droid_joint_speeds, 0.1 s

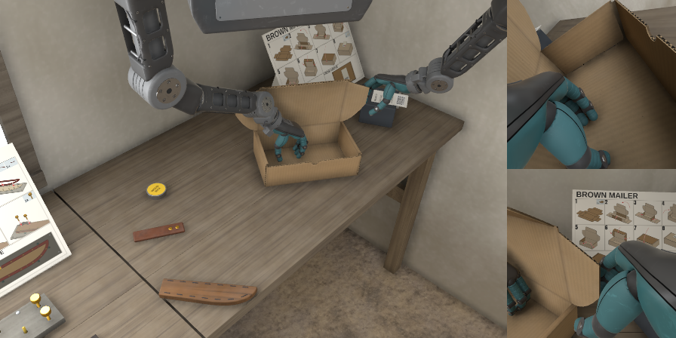R joints -32 70 -32 90 10 32 64, 241 -360 156, -1 57 -82, 95 27 18, 44, tips 15 18 124, 21 77 126, 4 77 126, -12 77 121. L joints 3 3 -62 63 30 -30 -40, 222 -128 17, 1 0 -100, -14 99 0, 44, tips 16 -15 124, 22 -73 125, 4 -75 125, -13 -76 121. Torso joints 652. Base. Camera -913 240 966, 74 -17 -65, -21 -98 1

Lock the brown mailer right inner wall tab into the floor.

[-0.32, -0.13, 0.17, 0.12, 0.14, -0.01, -0.38, 0.55, 0.000, 0.000, 0.000, 0.000, 0.000, 0.000, 0.000, 0.000, 0.000, 0.000, 0.000, 0.000, -0.01, 0.01, 0.00, 0.01, 0.00, 0.00, 0.00, 0.65, 0.007, -0.056, -0.010, -0.004, 0.036, -0.007, 0.000, 0.018, -0.006, 0.000, 0.000, 0.000, -0.001, 0.000, 0.000, 0.00]
